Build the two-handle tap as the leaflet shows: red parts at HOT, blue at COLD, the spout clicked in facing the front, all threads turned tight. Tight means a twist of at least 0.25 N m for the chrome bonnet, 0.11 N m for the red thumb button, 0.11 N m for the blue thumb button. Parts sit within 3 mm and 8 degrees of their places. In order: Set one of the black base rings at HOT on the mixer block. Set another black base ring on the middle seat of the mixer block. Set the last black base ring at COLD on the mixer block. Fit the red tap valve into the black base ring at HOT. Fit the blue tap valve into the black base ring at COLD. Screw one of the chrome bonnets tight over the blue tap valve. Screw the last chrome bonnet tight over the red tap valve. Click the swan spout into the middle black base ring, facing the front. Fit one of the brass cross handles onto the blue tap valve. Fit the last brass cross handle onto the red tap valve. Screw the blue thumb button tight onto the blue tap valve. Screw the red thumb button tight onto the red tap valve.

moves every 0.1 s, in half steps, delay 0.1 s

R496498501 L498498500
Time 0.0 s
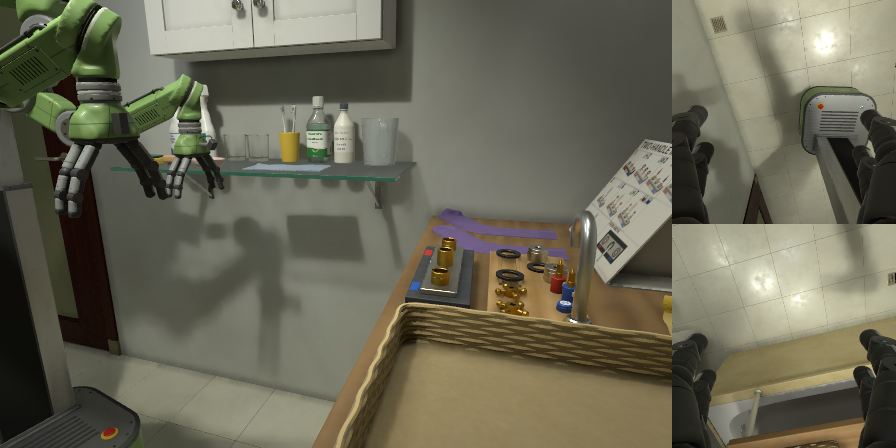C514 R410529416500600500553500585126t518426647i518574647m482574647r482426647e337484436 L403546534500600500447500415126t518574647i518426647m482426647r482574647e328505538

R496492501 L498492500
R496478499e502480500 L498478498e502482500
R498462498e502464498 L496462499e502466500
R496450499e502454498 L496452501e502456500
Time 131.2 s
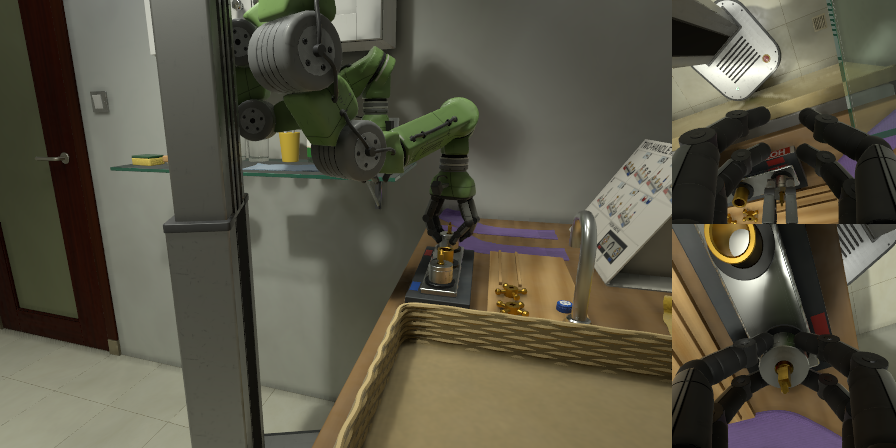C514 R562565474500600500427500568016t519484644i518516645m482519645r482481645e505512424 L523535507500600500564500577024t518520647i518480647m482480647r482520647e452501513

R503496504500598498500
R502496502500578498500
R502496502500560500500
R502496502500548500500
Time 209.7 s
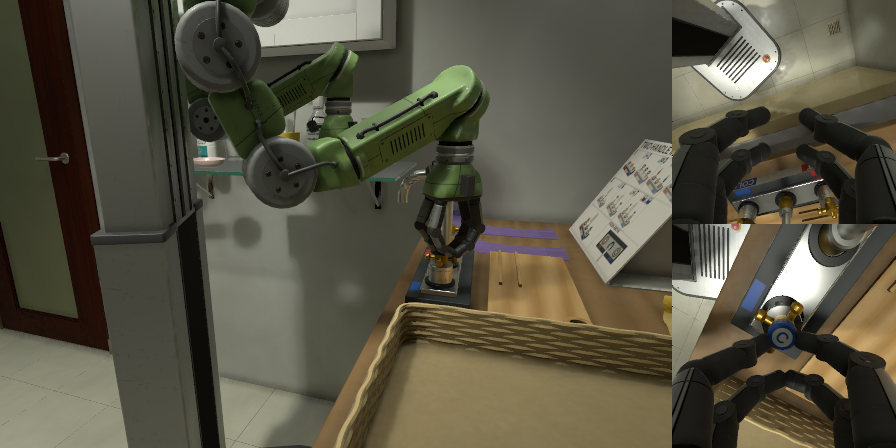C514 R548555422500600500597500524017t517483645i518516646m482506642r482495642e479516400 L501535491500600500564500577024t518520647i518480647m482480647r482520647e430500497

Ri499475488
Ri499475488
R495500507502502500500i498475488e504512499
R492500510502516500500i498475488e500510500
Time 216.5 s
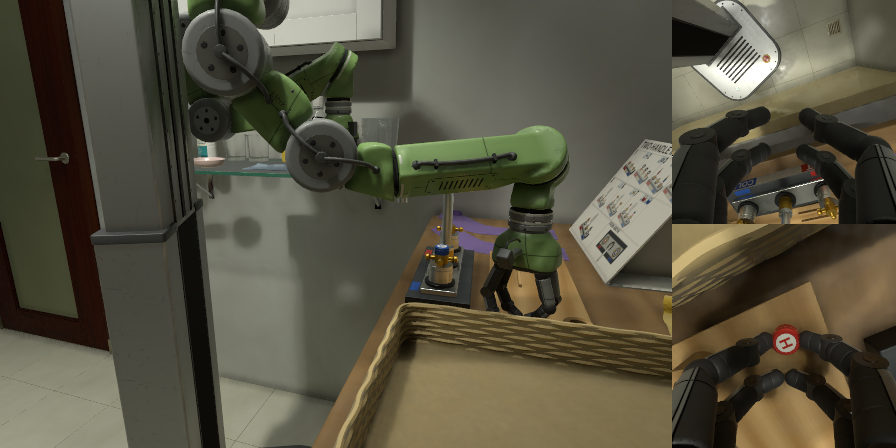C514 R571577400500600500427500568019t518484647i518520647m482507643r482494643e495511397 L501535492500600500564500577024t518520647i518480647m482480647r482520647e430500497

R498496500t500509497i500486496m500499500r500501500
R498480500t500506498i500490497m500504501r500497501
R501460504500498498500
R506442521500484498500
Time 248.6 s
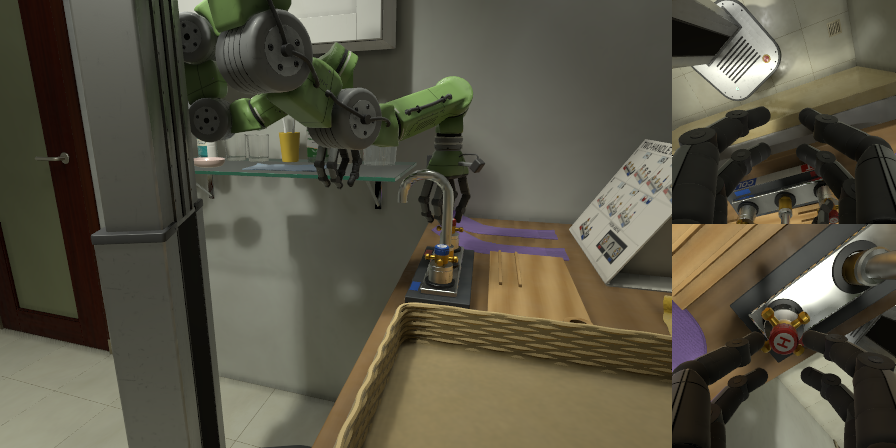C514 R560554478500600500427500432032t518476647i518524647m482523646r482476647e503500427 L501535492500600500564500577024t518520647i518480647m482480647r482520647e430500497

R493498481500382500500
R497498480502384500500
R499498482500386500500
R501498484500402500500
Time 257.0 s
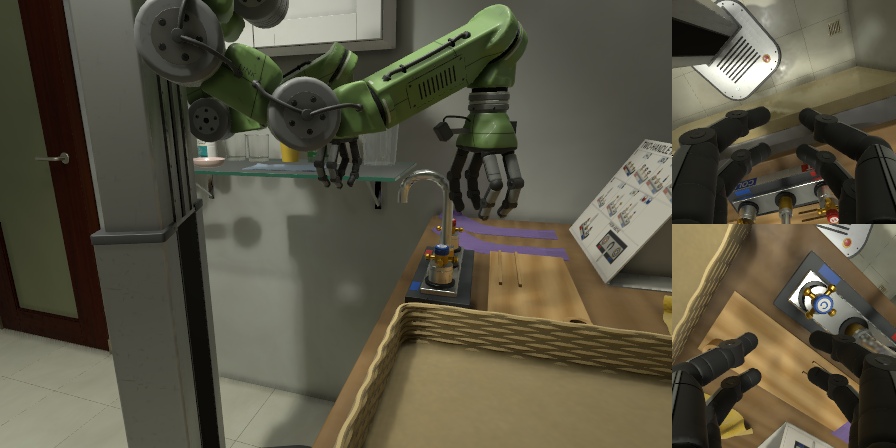C514 R559535417500600501465499594043t518470647i518530647m482530646r482470646e488497401 L501535491500600500564500577024t518520647i518480647m482480647r482520647e430500497

hold
R498500500
hold
hold
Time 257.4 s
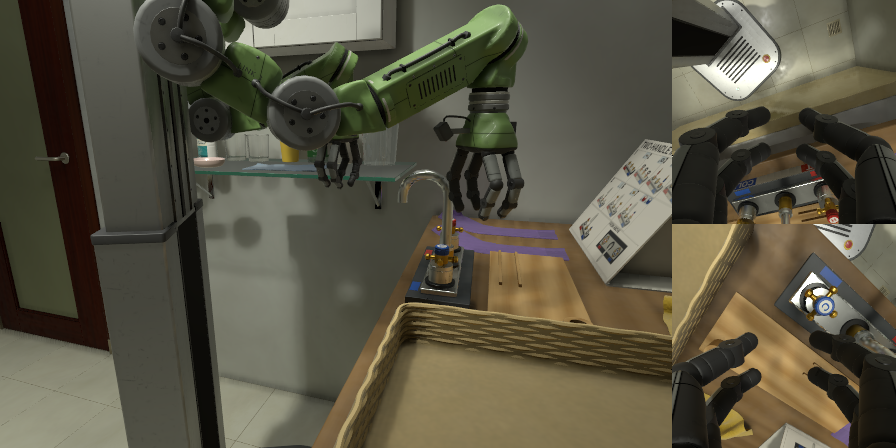C514 R559535417500600500465500594043t518470647i518530647m482530646r482470646e488497401 L501535492500600500564500577024t518520647i518480647m482480647r482520647e430500497

hold
hold
hold
hold
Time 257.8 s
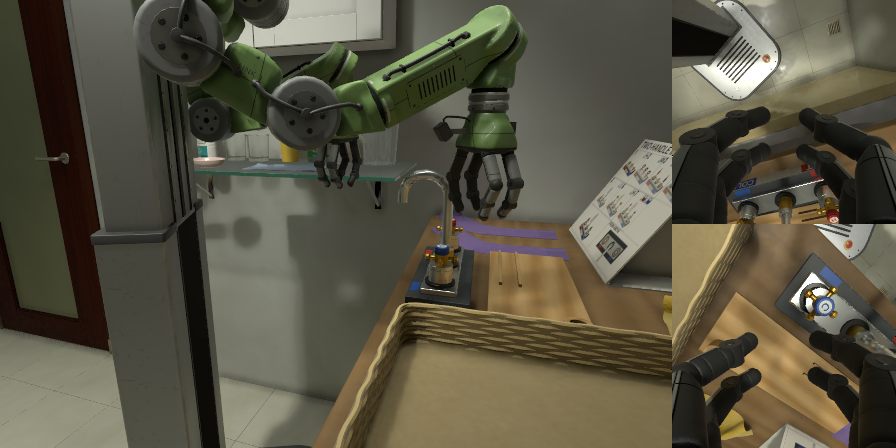C514 R559535417500600500465500594043t518470647i518530647m482530646r482470646e488497401 L501535492500600500564500577024t518520647i518480647m482480647r482520647e430500497

hold
hold
hold
hold
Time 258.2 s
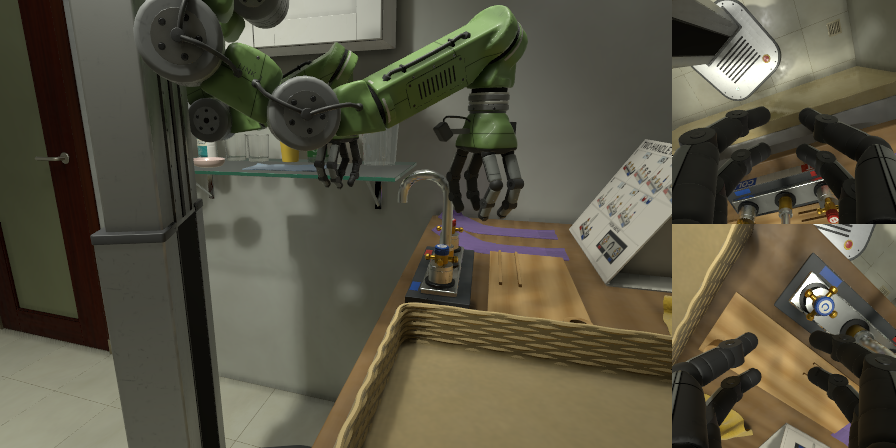C514 R559535417500600500465500594043t518470647i518530647m482530646r482470646e488497401 L501535492500600500564500577024t518520647i518480647m482480647r482520647e430500497

done
